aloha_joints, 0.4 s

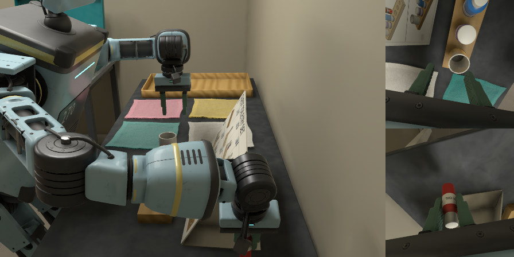R joints 105 52 -89 65 -73 78 -80, 586 -383 91, 0 34 -94, -100 0 -1, 23. L joints 107 36 -76 123 91 -101 -4, 391 123 194, 1 -1 -100, -100 1 -1, 55. Torso joints 432. Base. Camera 521 -1004 624, -6 91 -40, 100 5 -2
[1.869, 0.625, -1.322, 2.147, 1.583, -1.767, -0.068, 0.50, 1.831, 0.904, -1.559, 1.136, -1.268, 1.355, -1.402, 0.21, 0.432, 0.000, 0.000, 0.000]

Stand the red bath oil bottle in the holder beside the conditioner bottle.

[1.869, 0.624, -1.322, 2.147, 1.583, -1.767, -0.066, 0.50, 1.844, 1.147, -1.595, 1.546, -1.290, 1.289, -1.241, 0.18, 0.432, 0.000, 0.000, 0.000]
